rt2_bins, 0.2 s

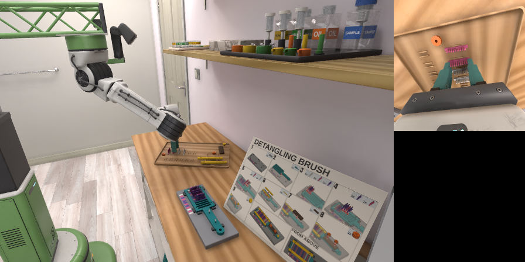R 667 139 36, 0 0 -100, 48 88 0, 38. Base. Camera 412 -997 620, 30 87 -38, 94 -34 -4

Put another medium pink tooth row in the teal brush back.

0 128 122 145 128 128 126 166 128 128 128
